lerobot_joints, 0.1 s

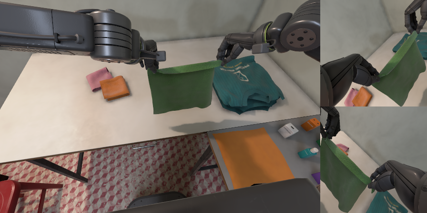R joints 81 82 -66 127 79 -58 36, 467 -260 1111, 13 18 -98, 95 27 18, 0, tips 11 32 105, 18 46 105, 2 44 107, -11 38 102, -23 40 92. L joints 116 26 -104 120 62 -58 91, 467 -49 1111, 10 -22 -97, -93 33 -17, 1, tips 13 -31 105, 18 -44 106, 3 -46 105, -10 -38 102, -23 -40 92. Torso joints 737. Base. Head -9 54. Camera 118 -13 1398, 58 -9 -81, -15 -99 0
{"right_j1.pos": 80.6, "right_j2.pos": 81.9, "right_j3.pos": -66.1, "right_j4.pos": 127.1, "right_j5.pos": 79.1, "right_j6.pos": -58.5, "right_j7.pos": 35.6, "right_grip.pos": 0, "right_thumb_x.pos": 11.3, "right_thumb_y.pos": 32.4, "right_thumb_z.pos": 105.2, "right_index_x.pos": 18.0, "right_index_y.pos": 46.0, "right_index_z.pos": 105.2, "right_middle_x.pos": 2.0, "right_middle_y.pos": 43.7, "right_middle_z.pos": 106.7, "right_ring_x.pos": -10.9, "right_ring_y.pos": 37.9, "right_ring_z.pos": 102.1, "right_little_x.pos": -23.5, "right_little_y.pos": 39.6, "right_little_z.pos": 91.8, "left_j1.pos": 115.7, "left_j2.pos": 26.3, "left_j3.pos": -103.6, "left_j4.pos": 119.6, "left_j5.pos": 61.9, "left_j6.pos": -58.2, "left_j7.pos": 90.8, "left_grip.pos": 1, "left_thumb_x.pos": 13.1, "left_thumb_y.pos": -31.3, "left_thumb_z.pos": 105.0, "left_index_x.pos": 17.5, "left_index_y.pos": -44.1, "left_index_z.pos": 106.1, "left_middle_x.pos": 3.4, "left_middle_y.pos": -45.5, "left_middle_z.pos": 105.3, "left_ring_x.pos": -10.4, "left_ring_y.pos": -38.4, "left_ring_z.pos": 102.0, "left_little_x.pos": -23.3, "left_little_y.pos": -39.6, "left_little_z.pos": 92.0, "t1.pos": 737.1, "forward.pos": 0.0, "left.pos": 0.0, "turn_left.pos": 0.0, "pan.pos": -8.7, "tilt.pos": 54.3}

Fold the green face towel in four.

{"right_j1.pos": 80.6, "right_j2.pos": 81.8, "right_j3.pos": -66.1, "right_j4.pos": 126.8, "right_j5.pos": 79.3, "right_j6.pos": -58.4, "right_j7.pos": 35.2, "right_grip.pos": 1, "right_thumb_x.pos": 16.8, "right_thumb_y.pos": 66.1, "right_thumb_z.pos": 87.5, "right_index_x.pos": 16.5, "right_index_y.pos": 31.6, "right_index_z.pos": 98.7, "right_middle_x.pos": 3.8, "right_middle_y.pos": 31.6, "right_middle_z.pos": 100.7, "right_ring_x.pos": -10.8, "right_ring_y.pos": 38.2, "right_ring_z.pos": 102.8, "right_little_x.pos": -23.6, "right_little_y.pos": 39.5, "right_little_z.pos": 91.8, "left_j1.pos": 115.6, "left_j2.pos": 26.2, "left_j3.pos": -103.7, "left_j4.pos": 119.3, "left_j5.pos": 62.0, "left_j6.pos": -58.0, "left_j7.pos": 90.5, "left_grip.pos": 0, "left_thumb_x.pos": 17.2, "left_thumb_y.pos": -64.0, "left_thumb_z.pos": 88.2, "left_index_x.pos": 15.9, "left_index_y.pos": -23.4, "left_index_z.pos": 95.9, "left_middle_x.pos": 4.4, "left_middle_y.pos": -36.6, "left_middle_z.pos": 101.5, "left_ring_x.pos": -10.4, "left_ring_y.pos": -38.7, "left_ring_z.pos": 101.8, "left_little_x.pos": -23.5, "left_little_y.pos": -40.2, "left_little_z.pos": 91.7, "t1.pos": 737.1, "forward.pos": -3.3, "left.pos": 0.2, "turn_left.pos": 0.0, "pan.pos": -8.6, "tilt.pos": 54.3}
